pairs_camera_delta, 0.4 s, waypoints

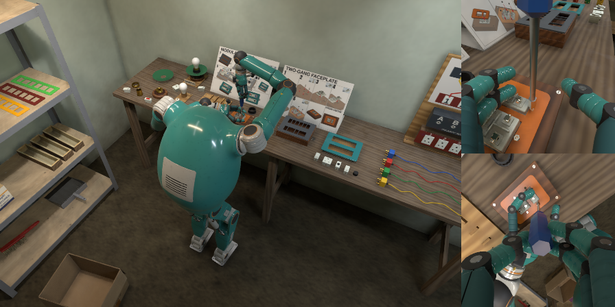R 58 -329 1841, 3 68 73, 42 66 -63, 13, tips 0 -14 146, 12 18 146, -12 12 146. L 72 -221 1950, 94 30 18, -11 74 -67, 50, tips 0 35 145, 12 -33 147, -12 -33 147. Base. Camera 2171, 0 -68 -73

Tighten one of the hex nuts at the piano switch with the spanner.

R: position x=+0 y=+3 z=+3 rotation rx=-0.3 ry=+1.1 rz=+1.7 grip=-12 thumb thumb_x=+0 thumb_y=+12 thumb_z=-5 index index_x=+0 index_y=-14 index_z=-5 middle middle_x=+0 middle_y=-7 middle_z=-3 | L: position x=+0 y=+0 z=+0 rotation rx=-0.1 ry=-0.2 rz=+0.0 thumb thumb_x=+0 thumb_y=+0 thumb_z=+0 index index_x=+0 index_y=+0 index_z=+0 middle middle_x=+0 middle_y=-1 middle_z=-1
